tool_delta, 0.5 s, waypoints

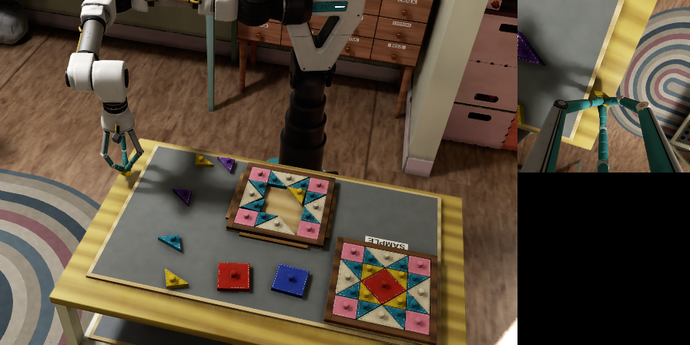R -310 1128 1186, 0 100 0, -93 0 36, 4, tips 0 -7 199, 5 5 200, -10 4 200. Base. Camera 1992, 3 69 72, 100 -5 0

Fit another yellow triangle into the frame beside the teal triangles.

R460333464500500564506t500515495i481488491m520490492 B500500500
